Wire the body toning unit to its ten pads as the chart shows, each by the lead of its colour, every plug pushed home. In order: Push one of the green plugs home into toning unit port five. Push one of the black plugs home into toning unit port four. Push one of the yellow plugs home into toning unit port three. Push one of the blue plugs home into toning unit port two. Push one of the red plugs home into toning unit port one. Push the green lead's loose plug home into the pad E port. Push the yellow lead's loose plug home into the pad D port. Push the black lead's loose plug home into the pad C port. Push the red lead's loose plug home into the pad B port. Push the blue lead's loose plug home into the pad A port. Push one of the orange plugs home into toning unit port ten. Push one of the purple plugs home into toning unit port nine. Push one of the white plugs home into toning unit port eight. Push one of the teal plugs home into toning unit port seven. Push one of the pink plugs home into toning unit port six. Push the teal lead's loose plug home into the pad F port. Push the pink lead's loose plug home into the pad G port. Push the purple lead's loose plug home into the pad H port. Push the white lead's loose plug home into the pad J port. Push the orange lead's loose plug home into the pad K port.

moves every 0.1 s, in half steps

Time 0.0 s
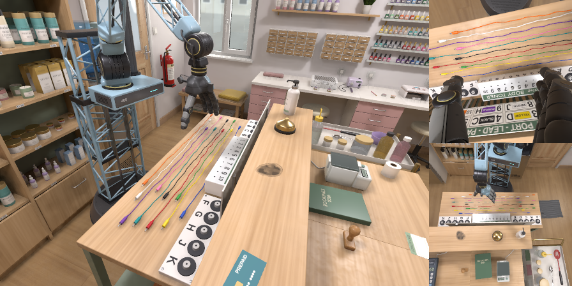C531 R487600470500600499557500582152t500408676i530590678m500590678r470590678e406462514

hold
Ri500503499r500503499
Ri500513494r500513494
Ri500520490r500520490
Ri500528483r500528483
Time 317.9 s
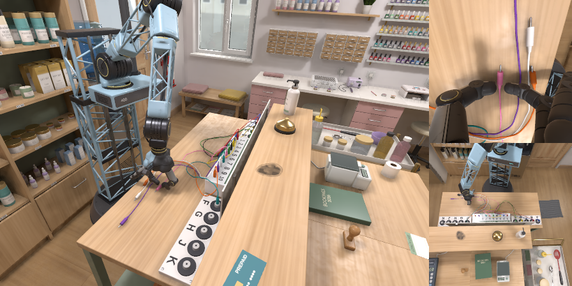C531 R449666435495600502410495543013t500480658i530623658m500517660r470625656e452499495

hold
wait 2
R500502500
R500506500
hold
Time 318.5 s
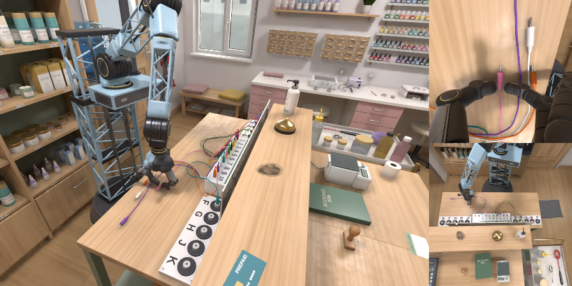C531 R449666435495600502410495543013t500480658i530623658m500517660r470625656e452500495

R498504500
R500502500
R500504500
Rt500504500m500497500
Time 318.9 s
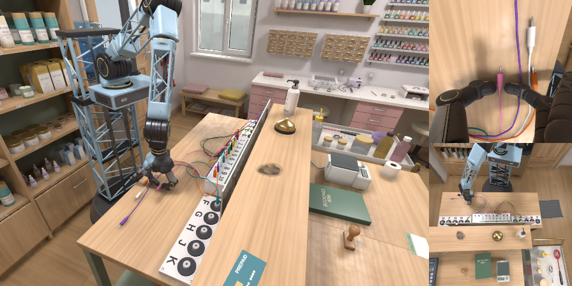C531 R448667435495600502410495543013t500480658i530623658m500517660r470625656e453500495

Rt500505500m500495500
Rt500505500
Rt500504500m500495500
Rt500500499i500501499m500498499r500499501
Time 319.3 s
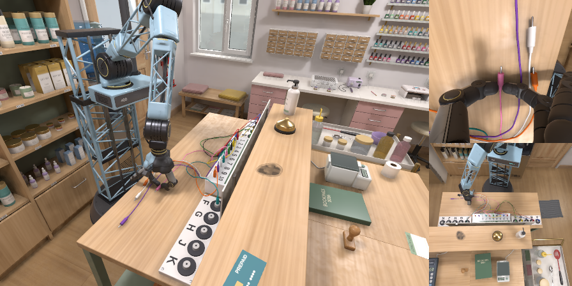C531 R448667435495600502410495543006t500484658i530623658m500514660r470625656e453500495

Rt500501498i500499501m500495497r500495504
R500502500i500497502r500493506
Rt500504498i500497503r500493506
Ri500497502r500494505
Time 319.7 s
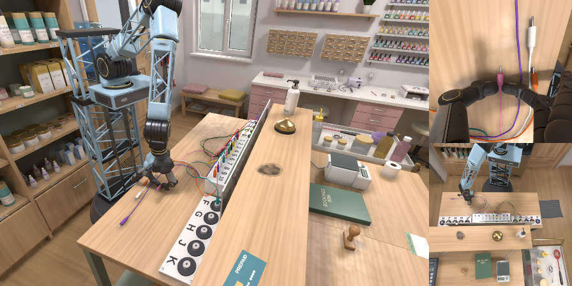C531 R448667435495600502410495543005t500484657i530620661m500512659r470619662e453500494

R500502500t500503499i500495504r500495504
Rr500496503
Ri500495504m500495498
hold
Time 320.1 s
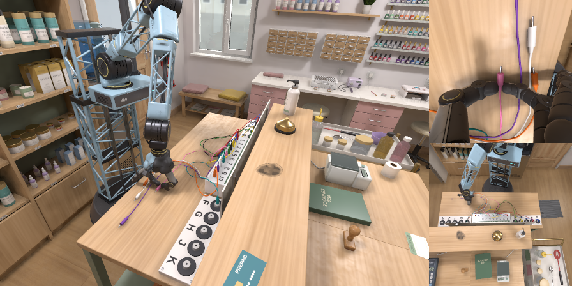C531 R449667435495600502410495543005t500484657i530615665m500513659r470614666e453500494

hold
hold
hold
R500488500
R498472500502500498500
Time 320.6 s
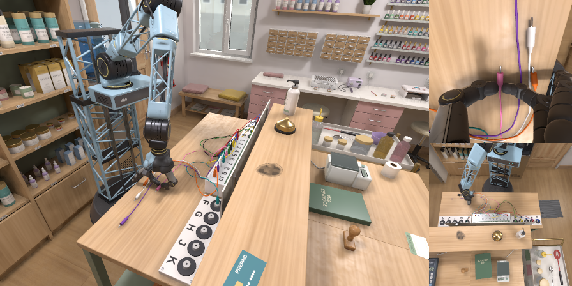C531 R449666435495600502410495543004t500485658i530613666m500512659r470614666e452500495

R498440496504502498500
R497414488510506495500t500503499m500495498r500498501
R512400475519512488500t500504498i500499501m500494497r500496502
R525406464526518479500i500498501m500493497r500495503
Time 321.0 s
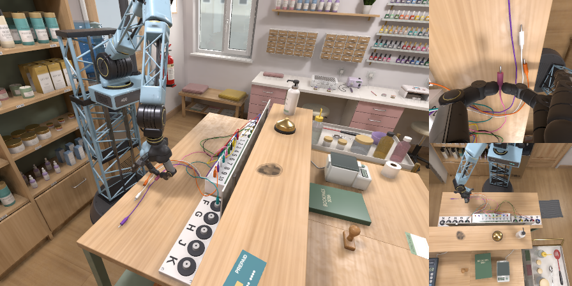C531 R450648433502599511412496548004t500485658i530613667m500512660r470610668e446491498

R542428452532522473500t500505497m500492496r500495503
R556452451533522471500i500498501r500495503
R565470448533522469500t500506497i500495503m500491495r500495503
R569478447533524467500i500493504m500490495r500495503
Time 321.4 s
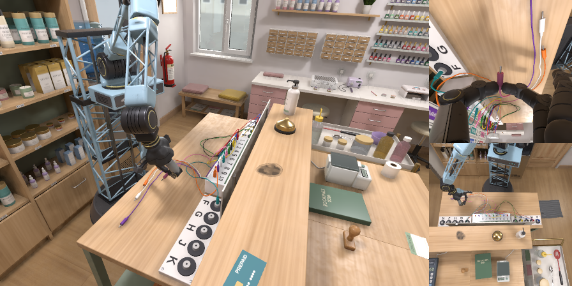C531 R462639423524592530421501561004t500485658i530609669m500512660r470605671e437493486

R570482449535524467500t500507496i500493504m500489494r500495503
R572486449533524465500i500493504r500495503
R574490449533524465500t500508496i500493504m500488493r500494503
R574490449531524465500
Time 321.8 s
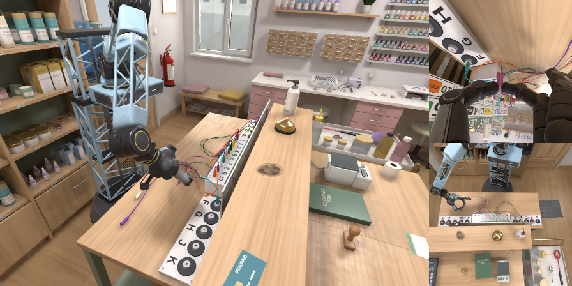C531 R476636414546578543431501572003t500485658i530601673m500512660r470599674e431506470

R573494447529524465500i500495502r500496502
R575498447527526465500
R574504449523526468500i500497501r500498501
R572512451519526470500
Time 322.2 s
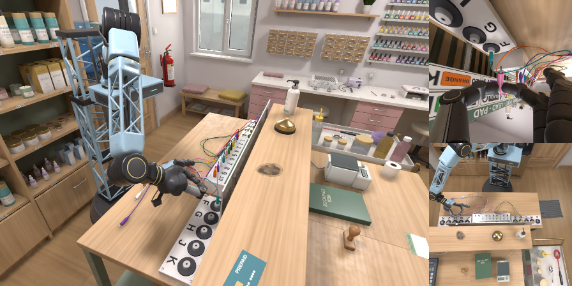C531 R493635402570555546445500584003t500485658i530596676m500512660r470596676e425521457

R564524456514524477500
R555534463508520481500
R540536474505514487500
R527536485e507544487
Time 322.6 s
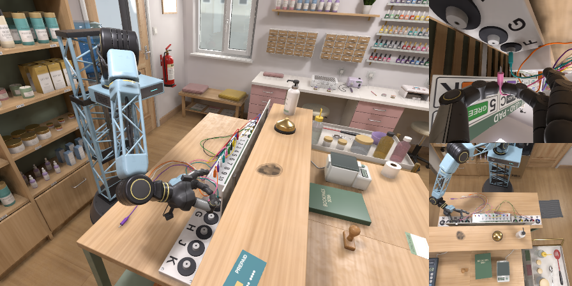C531 R504641396580544541455499589003t500485658i530595676m500512660r470595676e423534451

R515530491e509532493
R512522495500504498500e506520495
R506510497
hold
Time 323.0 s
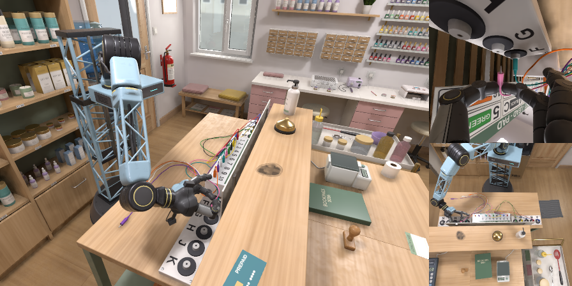C531 R506645395581543540456500590003t500485658i530595676m500512660r470595676e425539450

hold
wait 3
R504508498
R508518497
R508522497
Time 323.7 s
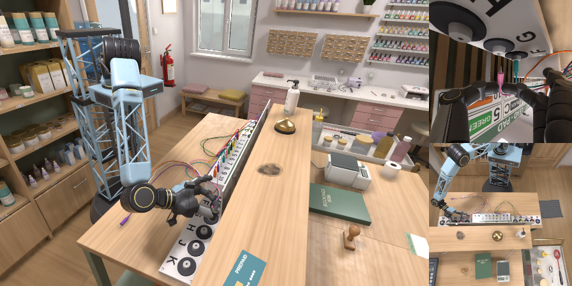C531 R506647394581544539456500590003t500485658i530595676m500512660r470595676e425540449

R508520497498500500500
R504516498
R504514500
R502512500
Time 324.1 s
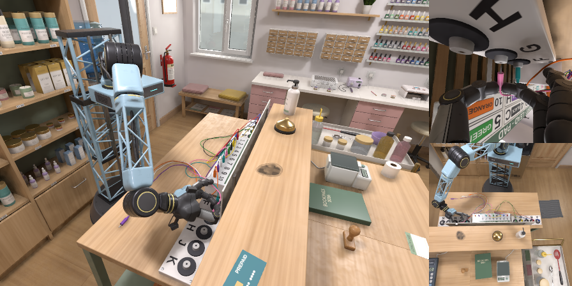C531 R508650394581544539456500590003t500485658i530595676m500512660r470595676e426544449

R500508500
R498504498
R496504498
R494504499
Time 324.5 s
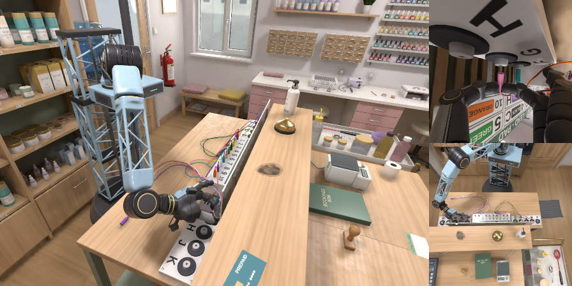C531 R507651394581544539456500590003t500485658i530595676m500512660r470595676e426545448

R494504497
R494504497
R496502498
R496502498
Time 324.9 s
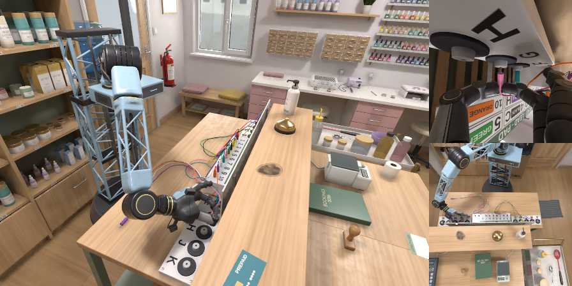C531 R507652393581544539456500590003t500485658i530595676m500512660r470595676e425545448

hold
hold
hold
hold
R494502497502496498500
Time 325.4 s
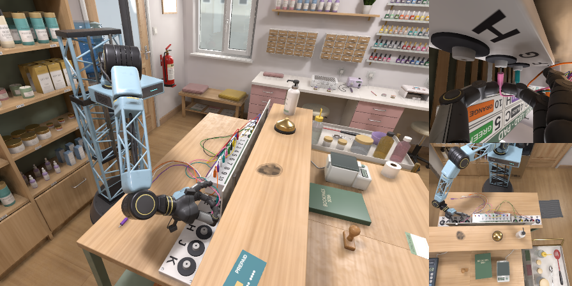C531 R506652393581544539456500590003t500485658i530595676m500512660r470595676e425545448

R489502495502492496500
R485502491502490496500
R485504491504490496500
R485506491504490496500
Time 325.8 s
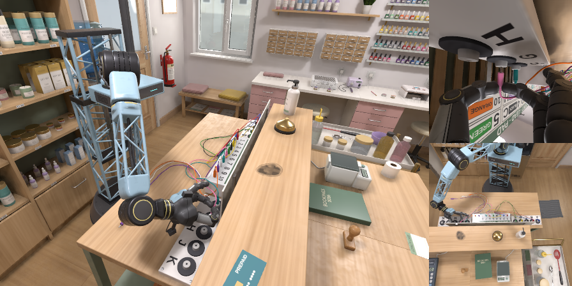C531 R504651392579541545451500587004t500485658i530595676m500512660r470595676e423550446

R487508493504490496500
R487508495502492496500
R489510495502492498500
R492510497502494498500
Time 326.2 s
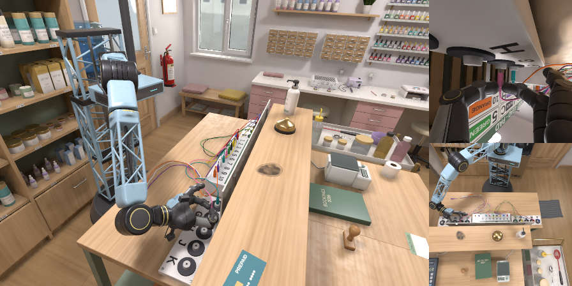C531 R502652391577538551445500584004t500485658i530595676m500512660r470595676e422557444

R498508498
R498508500
hold
R498508500
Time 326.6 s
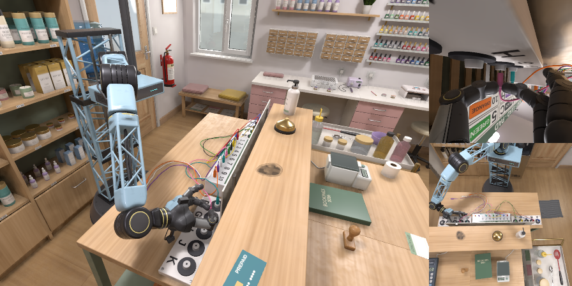C531 R502653391577537552444501583004t500485658i530595676m500512660r470595676e421559444

hold
hold
R500508500
hold
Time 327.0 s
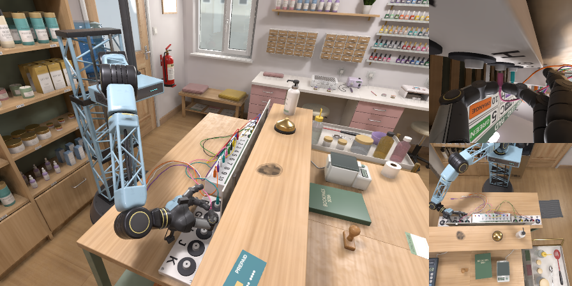C531 R502653391577537552444501583004t500485658i530595676m500512660r470595676e421559444

hold
hold
hold
hold
R500506502t500510494m500484491
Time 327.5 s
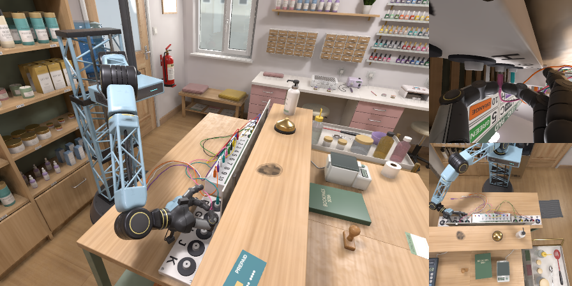C531 R502653391577537552444501583004t500485658i530595676m500512660r470595676e421560444

R500508502t500514491i500501500m500478486r500501500
Ri500500501r500500499
Ri500500499
R500504500t500510494i500507496m500484490r500507496
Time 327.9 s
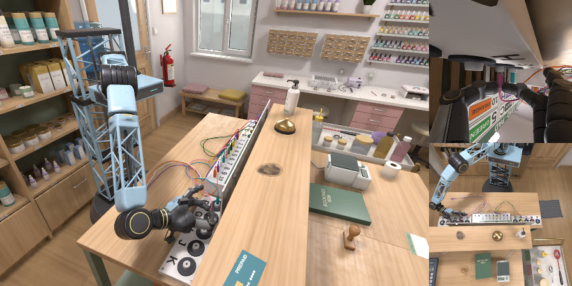C531 R502654391577537552444501583004t500485658i530596676m500512660r470595676e421560444

R500500500t500501497i500520488m500496496r500517491
R502498504500500502500t500495500i500522487m500505500r500521488
R505496506498500504500t500494500i500516489m500506500r500517489
R509494509495500507500i500512490m500507501r500513490
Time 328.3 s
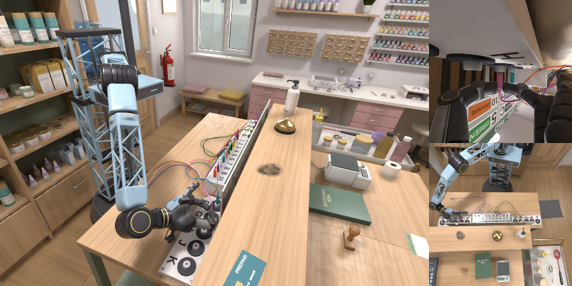C531 R502653391577538552444500583010t500482658i530617663m500515660r470615664e422558444

R509494511495500509500t500498500m500503500r500509493
R509496509497500506500m500501500r500506495
R505496506498500504500
R502500502498500502500
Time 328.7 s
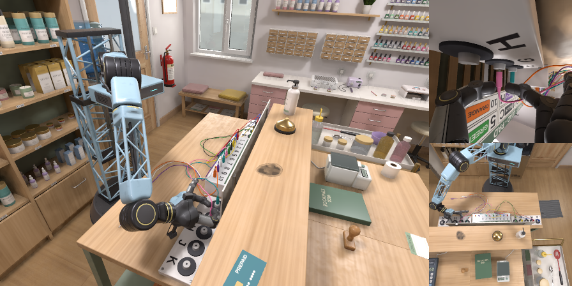C531 R504653393575543550444500583015t500480658i530624657m500518660r470624657e424554446

hold
hold
Rt500502500m500499500
Rt500505500m500495500
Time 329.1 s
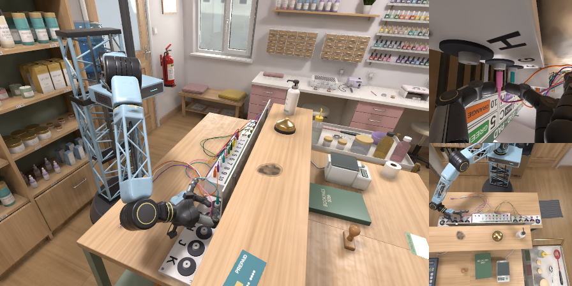C531 R504653393575544550444500583015t500480658i530624657m500518660r470625657e424553446

Rt500505500
Rt500499500m500495500
Rt500498500m500495500
Rm500495500
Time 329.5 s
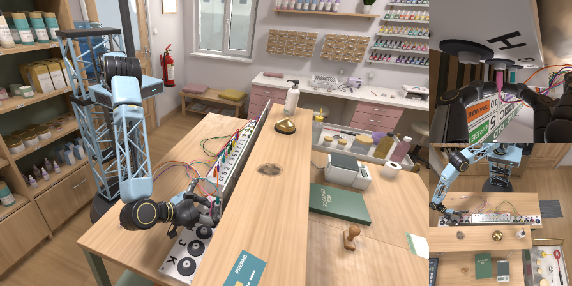C531 R504652393575544550444500583008t500481658i530624657m500512660r470625657e424553446

Rt500505498i500499501m500495497r500498502
Rt500508496i500496504m500493495r500493506
Rt500508496i500493506m500493495r500493506
R500504500t500508496i500492506m500491495r500492506
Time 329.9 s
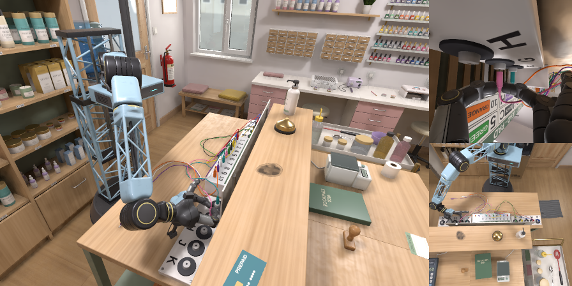C531 R504652393575544550444500583005t500483657i530619661m500511659r470619662e424553446

R498510500i500492506r500492506
R498514500t500508497i500492506m500490495r500492506
R498518500t500509496i500492505m500487493r500492505
R500520502t500510495i500492505m500485491r500492505
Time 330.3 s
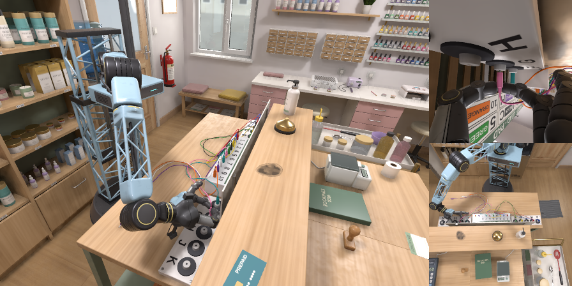C531 R504653393575544550444501583004t500483657i530609668m500511659r470609669e424554446

R498522502t500511494i500492505m500483490r500492505
R498522502t500513494i500492504m500481489r500492505
R498518502t500513493i500492504m500480488r500492504
Ri500493504r500495502
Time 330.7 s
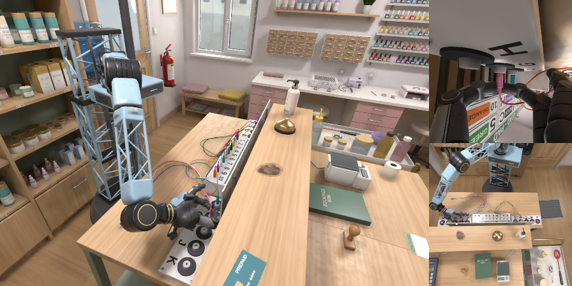C531 R504654393575544550444501583004t500484656i530600673m500511658r470599675e425555446

Rr500497501
Ri500495503r500497501
hold
Ri500498501
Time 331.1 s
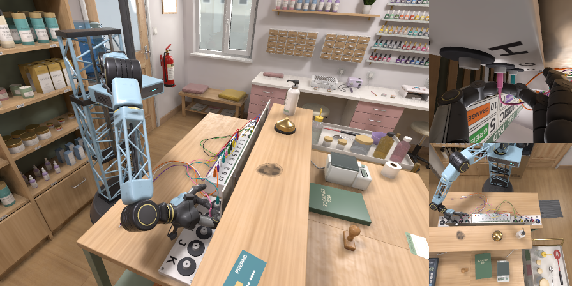C531 R504654393575544550444501583004t500484656i530595676m500511658r470596676e425555446

R496508502t500509496i500507496m500486492r500507497
R496502502t500501499i500519489m500498498r500520489
R498502502t500496501i500522487m500507501r500518490
R498502502t500496501i500517489m500508501r500517488
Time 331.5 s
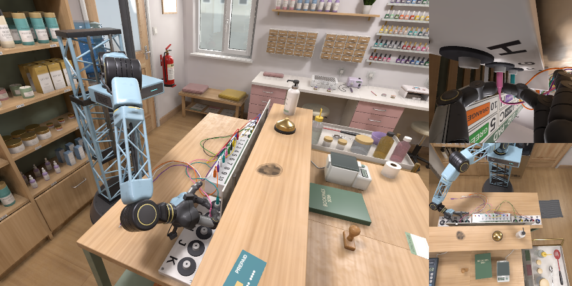C531 R504654393575544550444501583009t500481657i530614665m500514659r470613666e424554446

Rt500496501i500513490m500508502r500512491
Rm500504501r500510492
R500500500m500501501
Rm500499500
R498498498t500501500i500501499
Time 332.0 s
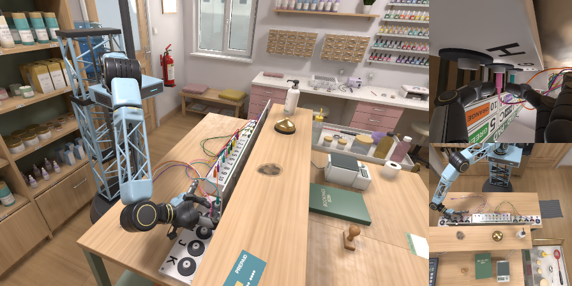C531 R504654393575544550444500583018t500478658i530624658m500519660r470624657e424555446

R491494495t500501500
R483488490
R472482485e496492500
R462474483498498502500e492484499
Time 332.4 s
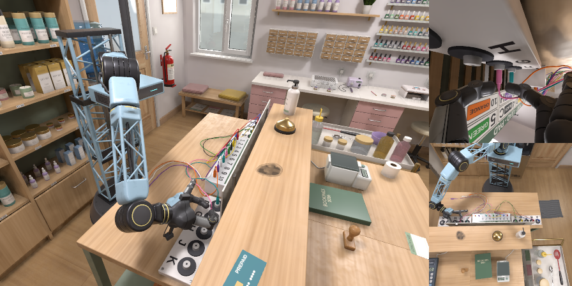C531 R500652391575544550444500583016t500479658i530624657m500519660r470624658e423554445

R439454490495494509500
R415436494489490515500
R402434503482484522500
R403448511475480529500t500501500m500499500
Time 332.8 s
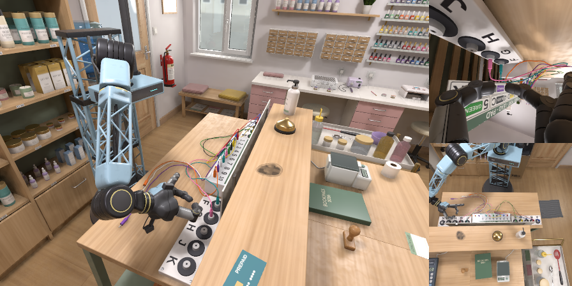C531 R487643389569552550441501580016t500479658i530624657m500518660r470624658e420539448

R413466512471476533500i500499501m500497499r500500499
R423480513467474533500i500501500m500499500r500501499
R431494513467474533500t500501500r500502498
R435500512465474533500r500505496
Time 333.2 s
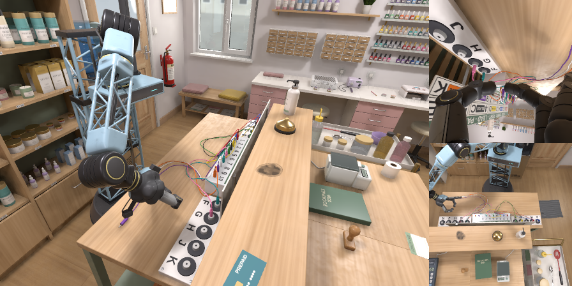C531 R467637392545577545427504568014t500480658i530625656m500517660r470622660e425521457

R437504512465476533500
R439508512463476534500r500502498
R437514512463476534500
R433520514463476534500
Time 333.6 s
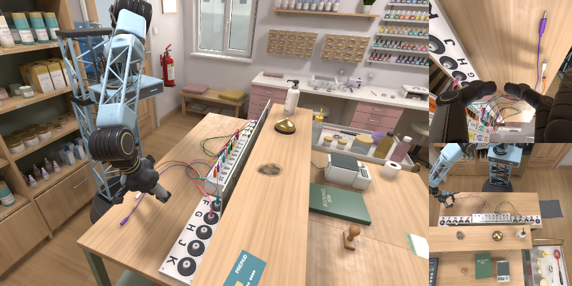C531 R455639393524592531417503556013t500480658i530624658m500517660r470625656e433509469

R425530515465476533500
R419540516467476531500
R423548513474482525500
R433548510481486516500
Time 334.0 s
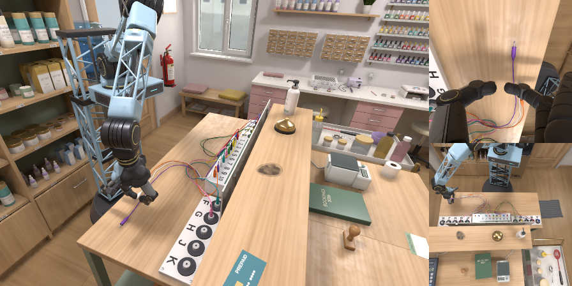C531 R436647396500600508409496541013t500480658i530624658m500517660r470625657e440504478

R448542507487492509500
R464532505493496507500
R482518506
R494508503
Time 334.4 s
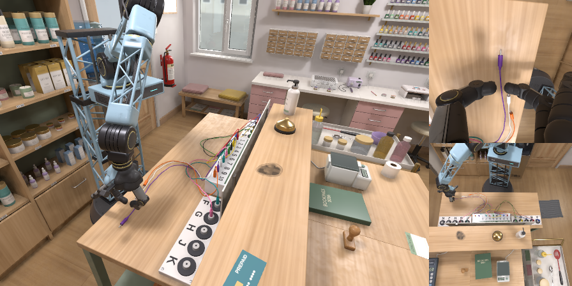C531 R428654397495600502407495537013t500480658i530624658m500517660r470625657e440505477

hold
hold
hold
R495510492
